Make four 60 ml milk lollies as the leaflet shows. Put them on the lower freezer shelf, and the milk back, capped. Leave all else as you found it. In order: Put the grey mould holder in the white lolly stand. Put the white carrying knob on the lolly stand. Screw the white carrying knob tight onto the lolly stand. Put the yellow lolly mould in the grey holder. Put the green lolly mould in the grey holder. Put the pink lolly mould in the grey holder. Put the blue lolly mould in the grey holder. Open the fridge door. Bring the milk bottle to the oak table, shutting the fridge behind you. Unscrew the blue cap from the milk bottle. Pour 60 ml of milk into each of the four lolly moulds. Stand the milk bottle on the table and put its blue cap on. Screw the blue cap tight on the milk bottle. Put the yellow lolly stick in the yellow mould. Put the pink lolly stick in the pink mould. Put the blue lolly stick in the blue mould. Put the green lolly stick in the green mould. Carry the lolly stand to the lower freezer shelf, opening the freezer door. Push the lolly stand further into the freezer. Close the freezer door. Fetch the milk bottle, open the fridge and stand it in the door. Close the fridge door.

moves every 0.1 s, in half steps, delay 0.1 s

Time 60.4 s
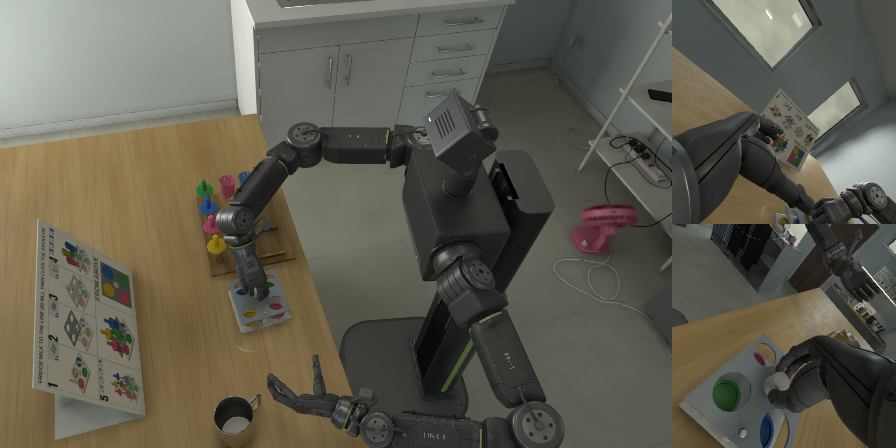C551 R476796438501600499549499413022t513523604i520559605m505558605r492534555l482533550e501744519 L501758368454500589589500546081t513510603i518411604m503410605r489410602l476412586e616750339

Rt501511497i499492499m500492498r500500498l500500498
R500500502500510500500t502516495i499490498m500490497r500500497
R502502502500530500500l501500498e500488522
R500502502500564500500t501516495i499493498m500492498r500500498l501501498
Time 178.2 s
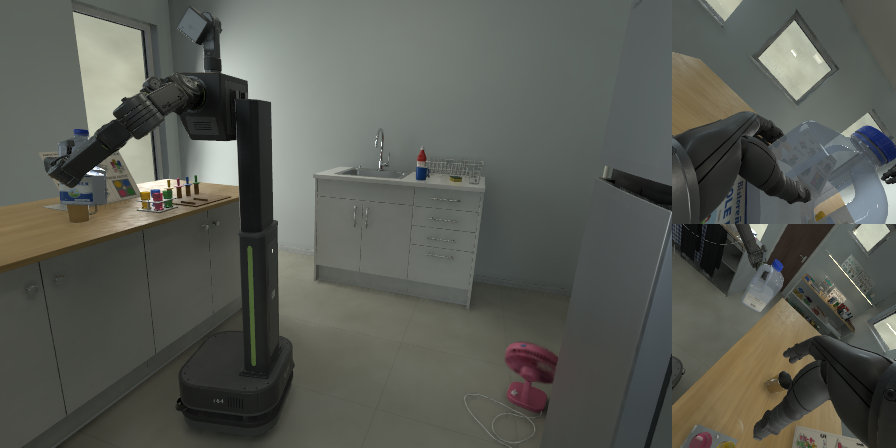C515 R289513682500600500460500408081t512489603i520589604m505589605r491534556l482532550e352470753 L285539562494499600600500506062t513501605i516427606m502426605r488425602l474425592e374503508

Ll498500500
hold
hold
hold
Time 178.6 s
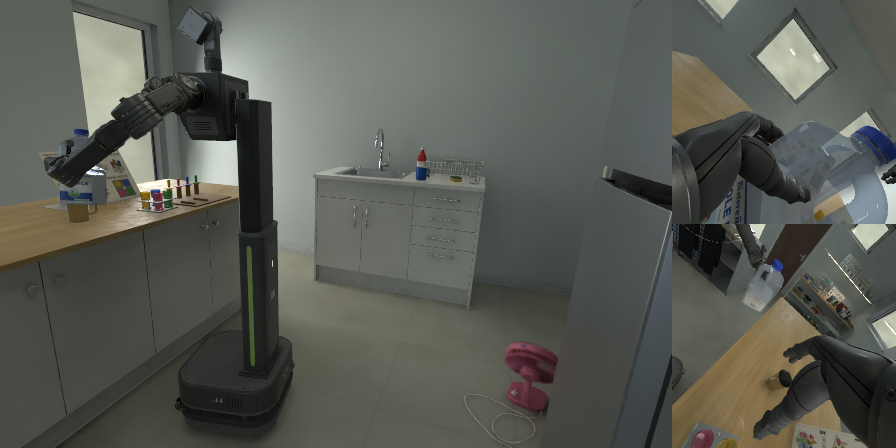C515 R289513682500600500460500408081t512489603i520589604m505589605r491534556l482532550e353470753 L286539563495499600600500505062t513501605i516427606m502426605r488425602l474425592e373502509

hold
hold
hold
hold
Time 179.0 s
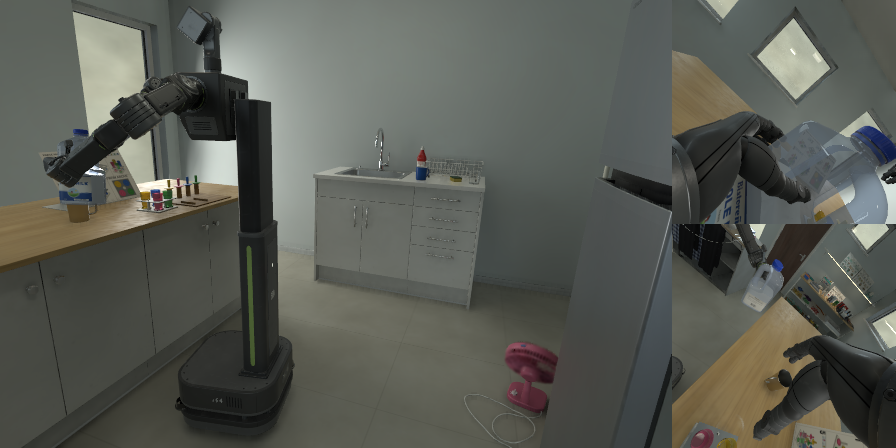C515 R289513682500600500460500408081t512489603i520589604m505589605r491534556l482532550e353470753 L285539563495499600600499505062t513501605i516427606m502426605r488425602l474425592e373502509

R504502500500508500500t500501500 L504498517
R503506493500516500500t500502501i500498501m500499500 L501506538
R501514487500532500500 L497518569503500498500
R500520481498544501500t500502501i500498501m500497500 L495528596505500497500
